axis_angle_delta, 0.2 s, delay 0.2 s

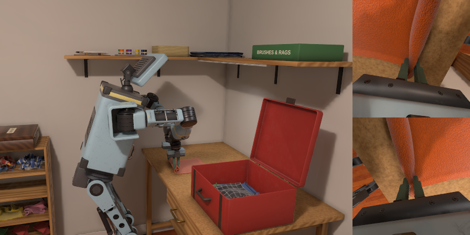R 389 29 39, 4 -1 -100, 100 -1 4, 14. L 396 210 38, 3 -1 -100, -100 1 -3, 15. Base. Camera -142 -1782 767, 27 94 -21, 96 -28 2

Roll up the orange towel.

right position: -2.1 0.1 0.1; rotation: 0.12 0.99 0.08 1.3; gripper: 1.2
left position: -2.1 0.0 0.1; rotation: 0.09 1.00 -0.03 1.4; gripper: 1.3
